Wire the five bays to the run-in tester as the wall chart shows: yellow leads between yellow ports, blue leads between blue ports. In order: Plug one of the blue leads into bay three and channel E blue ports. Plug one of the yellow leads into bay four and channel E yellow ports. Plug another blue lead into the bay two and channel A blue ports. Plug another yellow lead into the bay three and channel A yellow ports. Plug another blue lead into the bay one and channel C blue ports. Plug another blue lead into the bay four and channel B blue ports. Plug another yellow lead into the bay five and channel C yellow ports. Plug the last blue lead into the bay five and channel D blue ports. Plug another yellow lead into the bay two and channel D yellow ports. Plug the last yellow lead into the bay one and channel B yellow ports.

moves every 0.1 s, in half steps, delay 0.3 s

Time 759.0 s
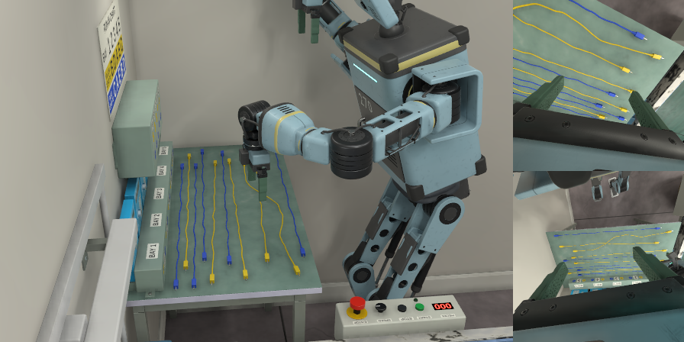C527 R535618699500600500524500403110e529587771 L498702617501600501525500403110e552649562

hold
R504490500500500502500e471520487 L500488500500500502500e504512504
R508472501e436546460 L498468500e511520513
R506460501498500502500e441540453 L498452500500500502500e517516526
R502460500e485506476 L500458500e522512535
R498474500e512484497 L502478500e522518537
R492496499502500496500e508494501 L506506501500500496500e512538534
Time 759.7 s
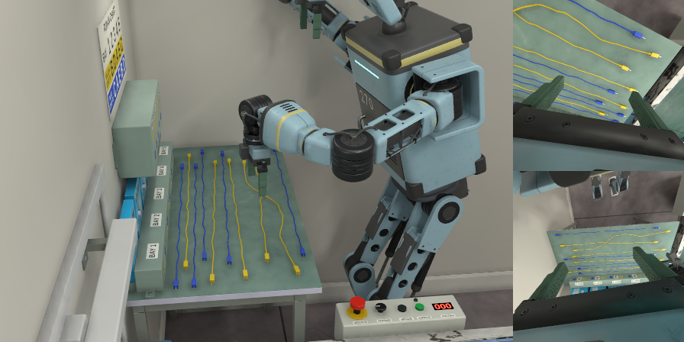C527 R536612699498600499524500403110e520593765 L498695617499600500525501403110e554651565

R488508499e498506500 L504518500e504538521
hold
hold
L502496500500500500500
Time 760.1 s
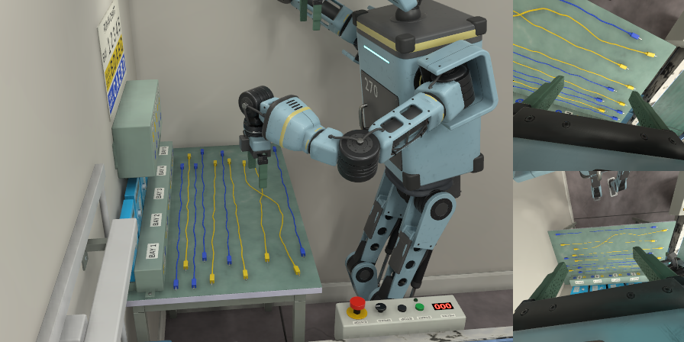C527 R535610699500600500524500403110e521592765 L498694617501600501525501403110e558658572

R504498498500500500460 L502500500500500500460
R503508488497506494460e502498502 L496506502502498502460
R503520474491514487460e507496513 L490514501507498507460
R507528459484524478460e499508510 L484524500513498514460
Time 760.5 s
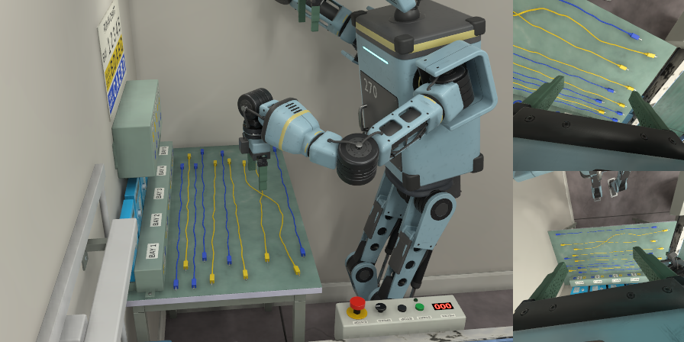C527 R535610699500600500524500403104e521592764 L498694617501600501525501403107e557658572

R512534445479534471460e489524507 L480530500514496518460
R514540431476542461465e482536502 L476540499518496520462
R515540419475550453500e476548497 L472542499519496524500
R516536415476554449500e472560497 L472544497519494526500
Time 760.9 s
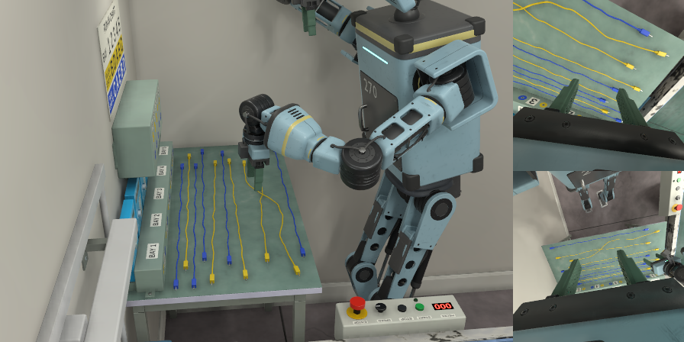C527 R537616690514598488506487401047e520594766 L495699617492599508526510404050e561662569

R516526417476554447500e478556499 L474538495519494528500
R513516421478552443500e483552504 L478538496517492526500
R511506423479550441500e487548505 L478534496515492526500
R502498426481548441500 L481534494513492528500
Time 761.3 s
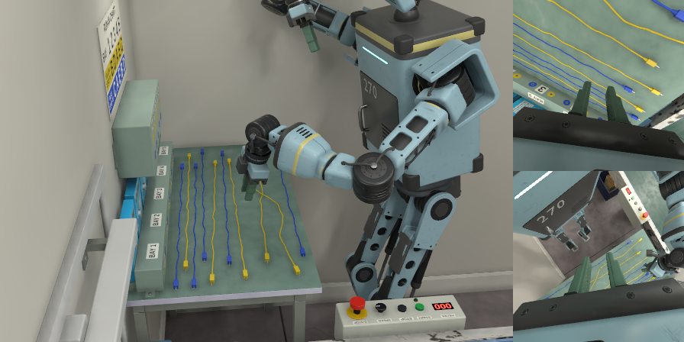C527 R540624672538584461461477411026e515605765 L489708617473594522526529408026e569670565

R496494429481548439500 L485534492513492528500
R491486435481546437500 L487530490511492525500
R485482442479542437500 L489526493509490525500
R476478449479540435500 L493526493509490523500
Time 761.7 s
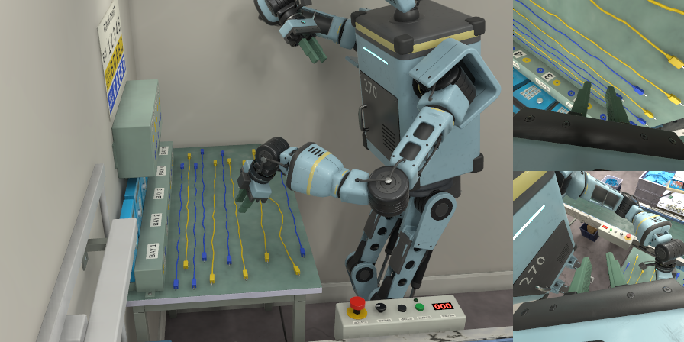C527 R541624656550556434424491435026e513615766 L485716616454584529525544414026e578677563

R471474456479538433500 L495524491509492523500
R464472462479538433500 L497520492507490523500
R457474469477536433500 L499518492506490521500
R450474478477534433500 L501516492504490521500
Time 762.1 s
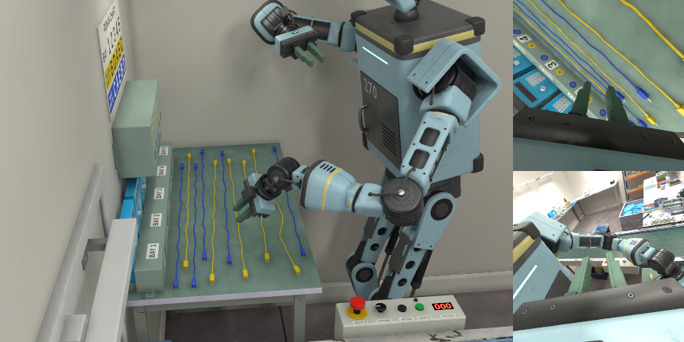C527 R536620644545520413412525460026e511625767 L483721614438572531522555419026e586683563

R443476487477534433500 L501516492504490519500
R436480497476534433500 L503514494504490517500
R431488504476532433500 L503510492504488517500
R426496514475532433500e512574497 L505508494502488514500
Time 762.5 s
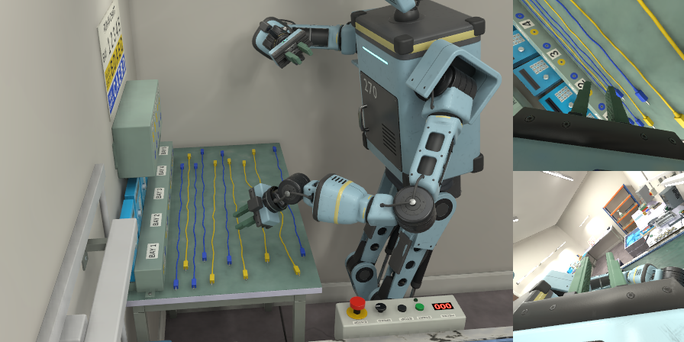C527 R525614639522487403426562475026e512636767 L483725612425560529519561423026e594689564

R421500523476532433500e515576496 L505508493501486512500
R417508535476532433500e519576496 L505506493501486510500
R417518543473532435500e523574495 L507506493499486508500
R420522551471532436500e527572495 L505498489499482506500
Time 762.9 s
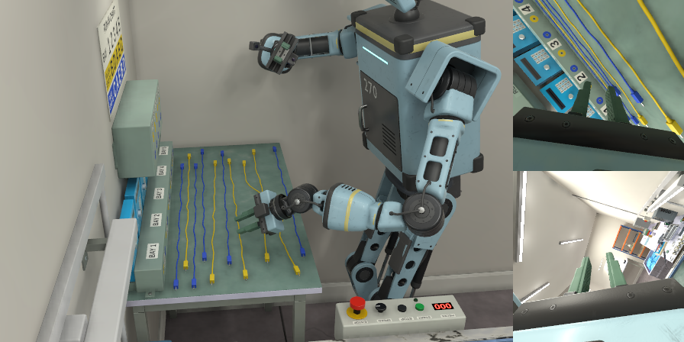C527 R509613642485467407459588476026e514651767 L484727610417551522520564426026e601695569

R419530557469532436500e529570493 L508502487500480504500
R420542565467532436500e531570491 L510502487498480502500
R424546570463532437500e533566490 L510498487498480500500
R429556572460532441500 L512502483498478496500
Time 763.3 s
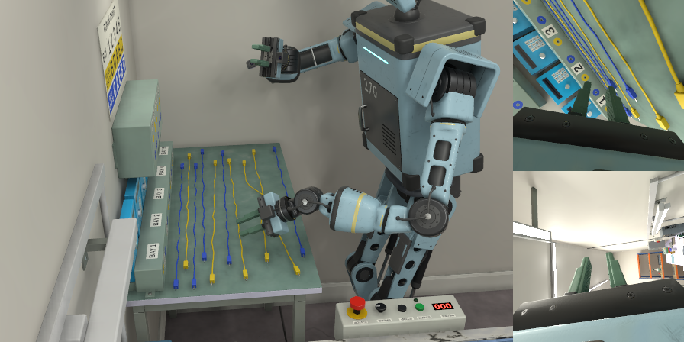C527 R491618653447466422498592461026e520666766 L485728608413547511526565429026e606702576

R435560575460532443500 L514500481499476494500
R441570578458534443500 L518500482499474494500
R448574581456536445500 L520498482499474492500e505514529
R457584580454536446500e543554477 L520496480501474490500e499510524
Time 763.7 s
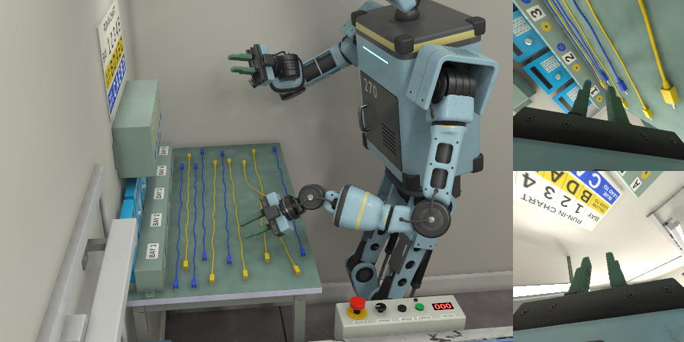C527 R476631668418479446524572435026e528680764 L488728604413550496539563433026e609706584

R463588578453538450500e543550475 L521494478501474488500
R471592577453540452500e546548469 L525492479502474486500
R479598574453540452500e548546465 L527490477502474484500
R490600569453542454500e549542461 L529486477502474484500
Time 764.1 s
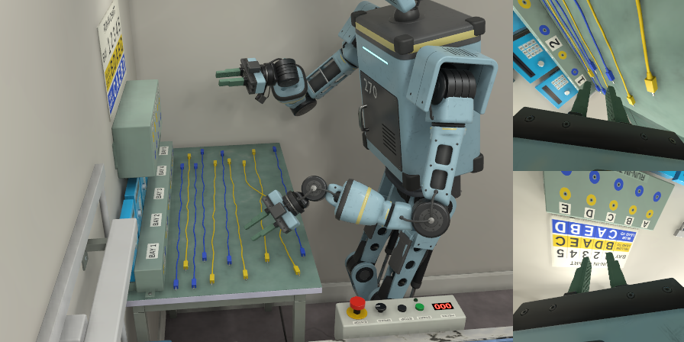C527 R466649686403502474525533409026e537692760 L492727600419556480556560443026e610709590

R498606566451544454500e549540459 L531484477504474484500
R507608563453546456500e549538457 L533484478504474482500
R515608558454548459500e549534455 L533482478506474481500
R526610553456550459500e550528453 L537480478508476481500
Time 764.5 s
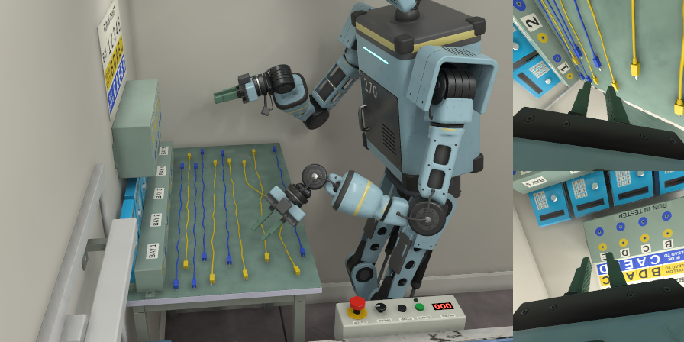C527 R464671702405532498499493400026e548702752 L499724595432565467573553457026e608710594

R535610548456550459500e550524451 L539478480508476481500
R538598539462546463500e545520457 L538480484506480481500
R539584531469542470500e539514462 L533482490508484483500
R534564522476534477500e529510471 L525486491505486489500
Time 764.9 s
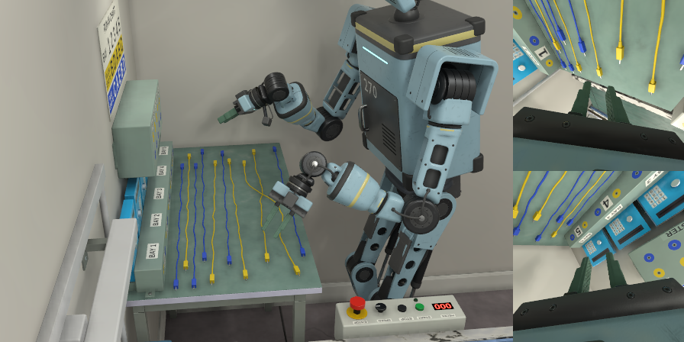C527 R469695714423562514458467416026e560709743 L507720590449576460586544474026e603710597

R527546513484524482500 L519488494503490490500
R515526508491512489500 L512494497503494494500
hold
R500500500
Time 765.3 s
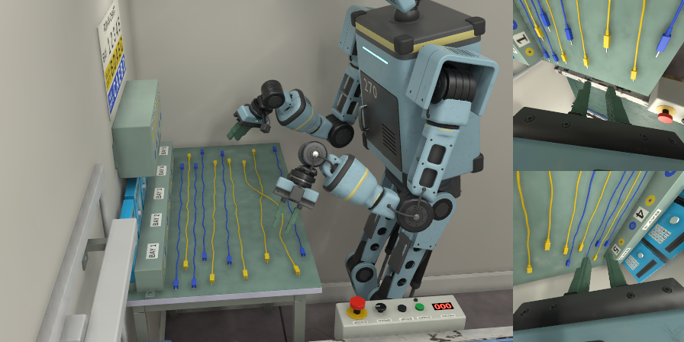C527 R477710719440578518432463437026e567711736 L513717588461582458592536485026e600709599

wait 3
R500500500 B503501497
B513504486
B528509470
B540512458
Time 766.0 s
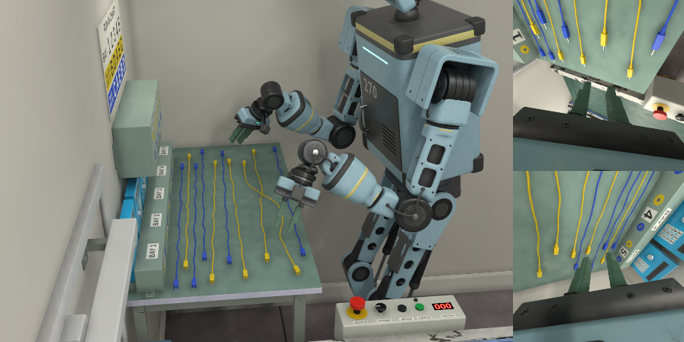C527 R477711719442579518430463439026e567711736 L513716588462583459593535486026e599709599

B544513454
B538511460
B525508473
hold
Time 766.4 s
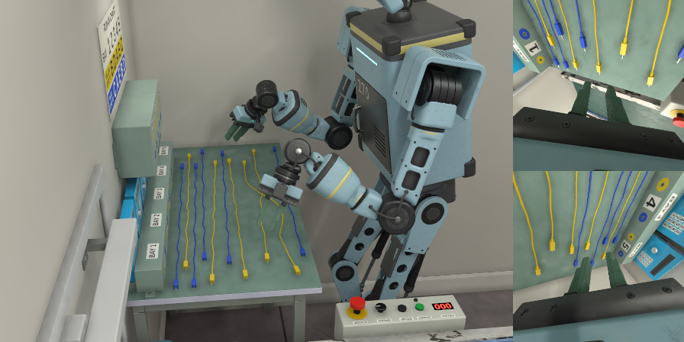C527 R470711725444579524425463446026e560711732 L493716591458583462591535477026e576709592

hold
hold
hold
hold
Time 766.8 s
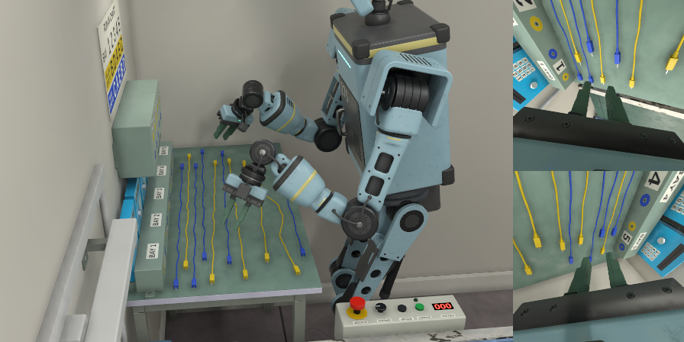C527 R465712729446579527421463451026e556711731 L479717594456583465589535471026e566709590

hold
hold
hold
hold
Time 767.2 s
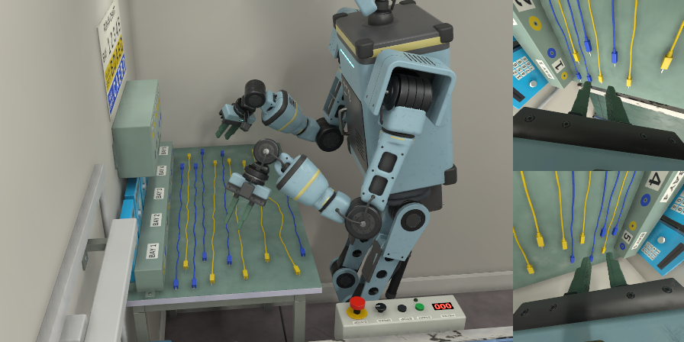C527 R465711729446579527421463451026e557711731 L480716594456583465589535471026e567709590

hold
R486510501500506494493 L487508489500494494500
R472524503499514486500 L475516475499488488500
R450540506501524478500 L454526460499478482500
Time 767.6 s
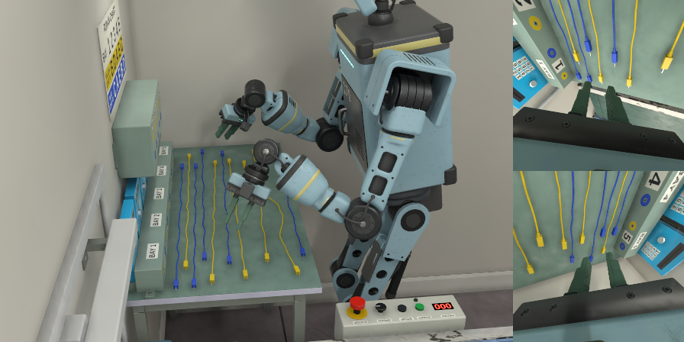C527 R465711729446579527421463451026e557711731 L480716594456583465589535471026e567709590

R436550509503530472500 L441534449499472476500
R438548507503532470500 L439534447499470474500
R444544509505530474500 L443532449499472476500
R450538506505528478500 L448530454499476478500
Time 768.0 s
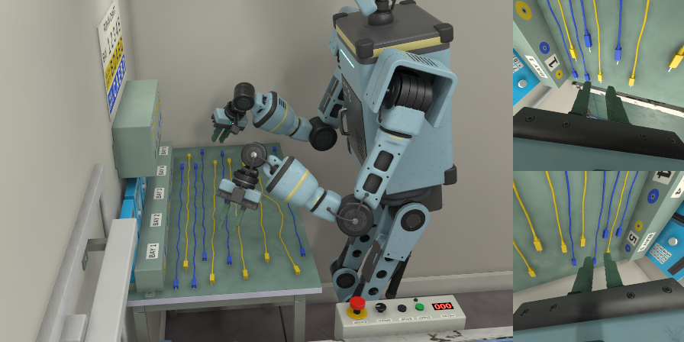C527 R458718731460585534411474462019e543706725 L473721587470587460595525482026e554705593

R456534506505526480500 L454526458499478480500
R464526502505522484500 L462520468499482484500
R474518501503514488500 L473514477500486490500
R486510501502508494500 L483508485500492494500
